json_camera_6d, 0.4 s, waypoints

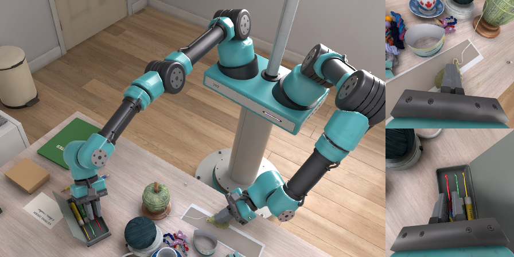R -305 261 1083, 16 97 18, -81 23 -53, 13. L 87 283 1106, -81 55 21, -30 -69 65, 0. Camera 1012, 6 -69 -72
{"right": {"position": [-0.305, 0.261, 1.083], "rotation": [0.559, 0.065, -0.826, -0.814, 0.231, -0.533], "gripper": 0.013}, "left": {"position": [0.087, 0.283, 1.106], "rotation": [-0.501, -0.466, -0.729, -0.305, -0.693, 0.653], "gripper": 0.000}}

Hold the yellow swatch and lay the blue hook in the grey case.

{"right": {"position": [-0.305, 0.262, 1.083], "rotation": [0.559, 0.065, -0.826, -0.814, 0.231, -0.533], "gripper": 0.028}, "left": {"position": [0.086, 0.287, 1.110], "rotation": [-0.506, -0.462, -0.729, -0.304, -0.695, 0.652], "gripper": 0.000}}
